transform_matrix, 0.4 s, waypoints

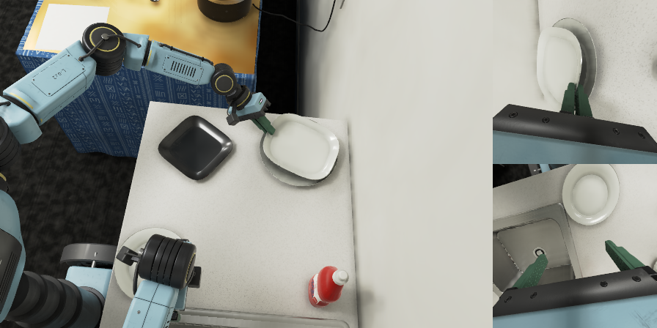R 422 19 1120, 0 0 -100, 0 100 0, 110. L 598 495 961, 69 -27 -67, -64 21 -74, 4. Camera 505 -106 1924, 3 45 -89, 99 7 7
right matrix: -1.000 0.000 0.000 0.422 0.000 1.000 0.000 0.019 0.000 0.000 -1.000 1.120; gripper: 0.110
left matrix: -0.345 -0.638 0.688 0.598 -0.938 0.215 -0.271 0.495 0.025 -0.739 -0.673 0.961; gripper: 0.004

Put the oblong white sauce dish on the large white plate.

right matrix: -1.000 0.000 0.001 0.421 0.000 1.000 0.000 0.018 -0.001 0.000 -1.000 1.120
left matrix: -0.337 -0.626 0.703 0.598 -0.941 0.210 -0.264 0.495 0.017 -0.751 -0.660 0.956; gripper: 0.019
